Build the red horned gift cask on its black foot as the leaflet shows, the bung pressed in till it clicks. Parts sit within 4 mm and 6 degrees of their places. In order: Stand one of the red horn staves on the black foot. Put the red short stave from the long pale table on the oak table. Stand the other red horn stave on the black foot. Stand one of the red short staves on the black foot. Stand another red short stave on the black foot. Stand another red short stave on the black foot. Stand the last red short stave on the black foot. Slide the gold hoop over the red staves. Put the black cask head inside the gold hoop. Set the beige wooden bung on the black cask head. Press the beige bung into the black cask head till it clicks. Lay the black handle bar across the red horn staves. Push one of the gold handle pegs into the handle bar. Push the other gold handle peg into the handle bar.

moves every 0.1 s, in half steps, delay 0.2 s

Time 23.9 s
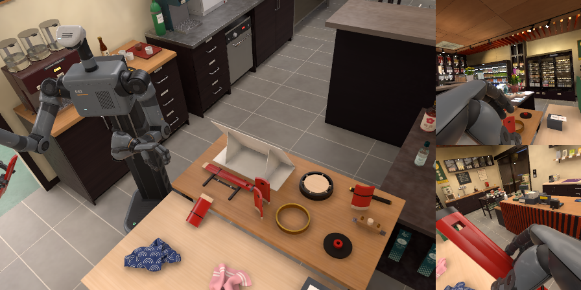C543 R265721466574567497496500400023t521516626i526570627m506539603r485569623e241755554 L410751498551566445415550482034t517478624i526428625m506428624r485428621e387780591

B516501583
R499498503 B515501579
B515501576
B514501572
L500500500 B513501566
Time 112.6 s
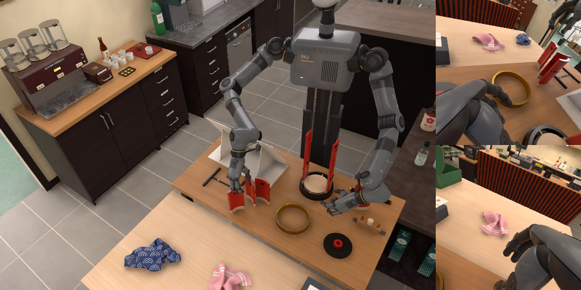C543 R493778483530595494442513419042t517517624i526576625m506576625r487540566e486730598 L587810480469559574576468557039t517494624i527413625m506464600r484412621e661756535

R460500513494446500500
R463504516492448500500
R467506516492448502500
R472510517491448505500
R476510516491448505500
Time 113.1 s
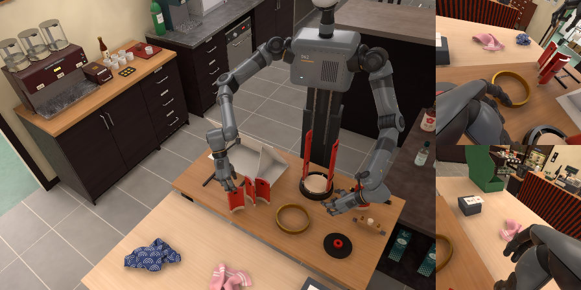C543 R482777486530595505484510402042t517517624i526576625m506576625r487540566e483724598 L587810480469560574576468557039t517494624i527413625m506464600r484412621e661756535

R481510512492450507500
R485510511492454507500
R489510512492460507500
R492506509494466506500
R497506505497478503500
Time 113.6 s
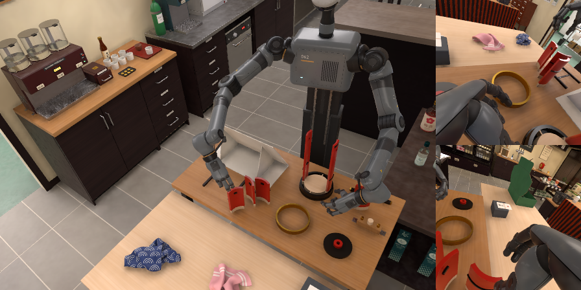C543 R475781491520597509534501406042t517517624i526576625m506576625r487540566e486723591 L587810480469560574576468557039t517494624i527413625m506464600r484412621e661756535

hold
R500500500
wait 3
R498500501
hold
R498500501
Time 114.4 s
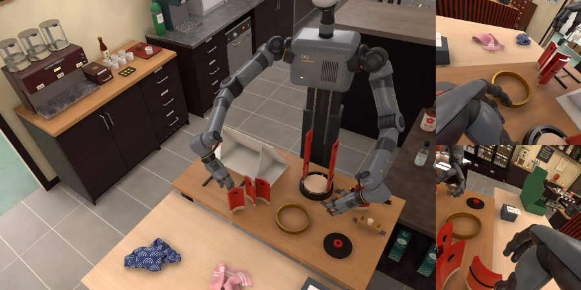C543 R475782491517598509546500411042t517517624i526576625m506576625r487540566e488722588 L587810480469560574576468557039t517494624i527413625m506464600r484412621e661756535

hold
hold
hold
R513532502498500501500
R524566503e509524508
R522568504498502501500
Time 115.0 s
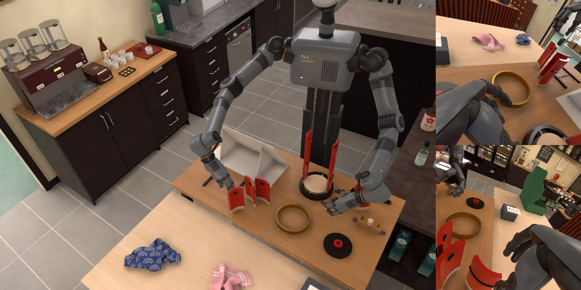C543 R474782491517598509546500411042t517517624i526576625m506576625r487540566e488722587 L587810480469559574576468557039t517494624i527413625m506464600r484412621e661756535

R513554502
R508542504
R503530503
R503516501
hold
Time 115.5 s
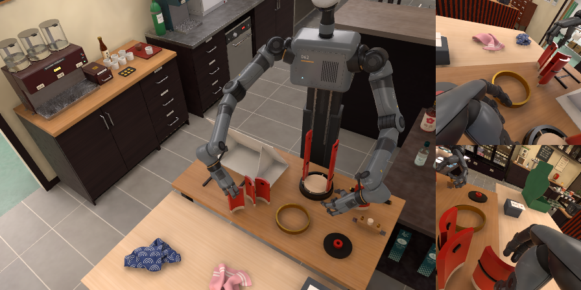C543 R479798492517598507546499411042t517517624i526576625m506576625r487540566e491728588 L587810480469560574576468557039t517494624i527413625m506464600r484412621e661756535

hold
R501500502
hold
R500500500
hold
Rt500504500i500497500m500497500
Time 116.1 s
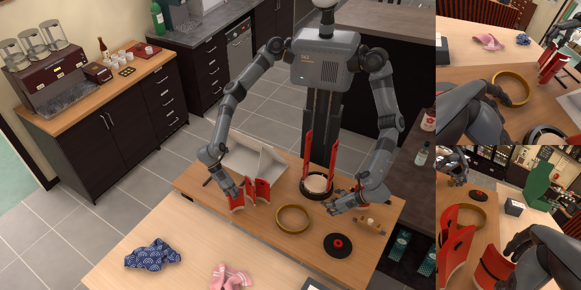C543 R479799492517598507545499411042t517517624i526576625m506576625r487540566e491729588 L587810480469560574576468557039t517494624i527413625m506464600r484412621e661756535

Rt500506500i500495500m500495500
Rt500506500i500495500m500495500
Rt500505500i500495500m500495500
Rt500505500i500495500m500495500
Rt500505500i500495500m500495500
Rt500505500i499495500m500495500
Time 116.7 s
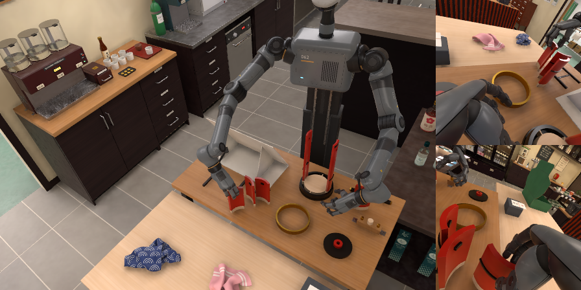C543 R479799492517598507546499411031t517524624i526571625m506570625r487540566e491729587 L587810480469559574576468557039t517494624i527413625m506464600r484412621e661756535

Rt500505500i499495500m500495500
Rt500505500i499495500m500495500
Rt500505500i499494500m500495500
Rt500506500i499494500m500495500
Rt500506500i499494500m500495500
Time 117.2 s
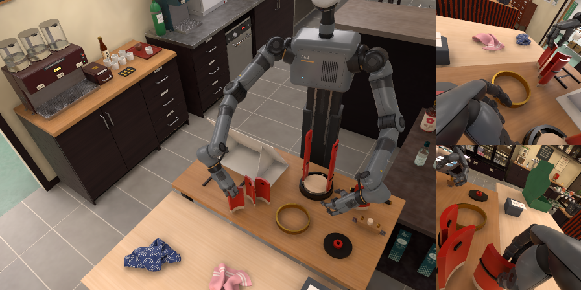C543 R479799492517598507546499411015t517531624i525563625m506563625r487540566e491729587 L587810480469559574576468557039t517494624i527413625m506464600r484412621e661756535

Rt500501499i500499499m500494499
Rt501513495i499493497m500494497r500500499
Rt503525490i499489495m500490494r500500497
Rt504534484i499484494m500487492
Rr500500497
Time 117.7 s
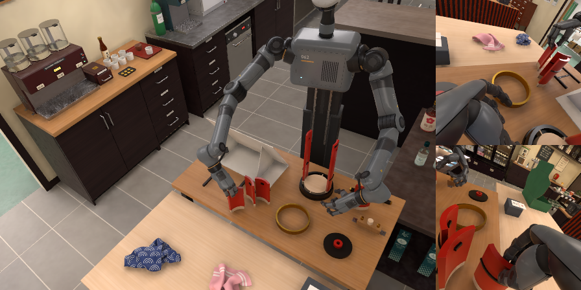C543 R479799492517598507546499411007t517534624i524558624m506557625r487540566e491729587 L587810480469559574576468557039t517494624i527413625m506464600r484412621e661756535

Rt505531485r500500497
Ri499484493m500486492
Rr500500497
hold
R500498500r500501497
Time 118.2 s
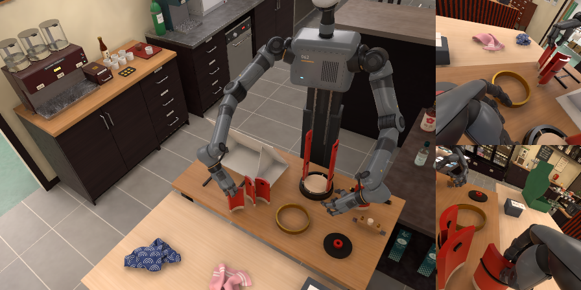C543 R479799492517598507545498411005t516536623i524558625m506557624r487540562e491729587 L587810480469559574576468557039t517494624i527413625m506464600r484412621e661756535

R500480500
R500460500501500504500
R506448498504502513500t505529486i499483493m500485492r500501498
R513448496508506525500
R521444493507508536500
